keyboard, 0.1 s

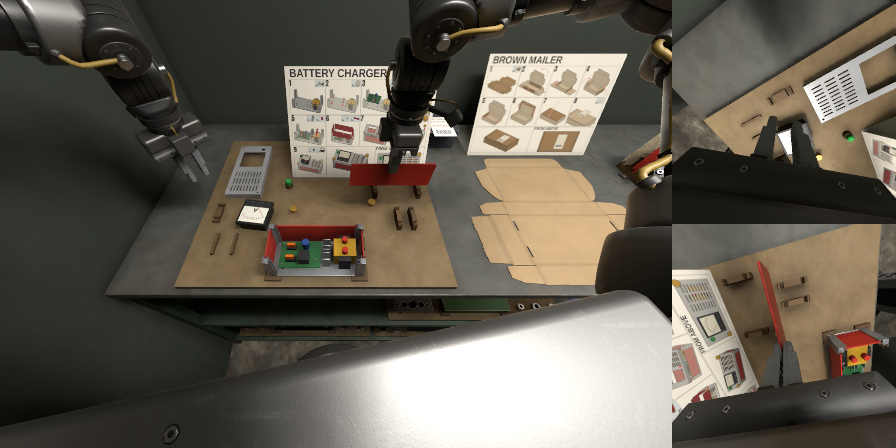R 132 363 417, 0 100 0, 0 0 -100, 2. L -329 378 413, 0 100 0, 68 0 73, 21. Base. Head -11 55. Camera 544, 0 82 57, 100 0 0

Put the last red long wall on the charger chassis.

R> a16 s18 x1
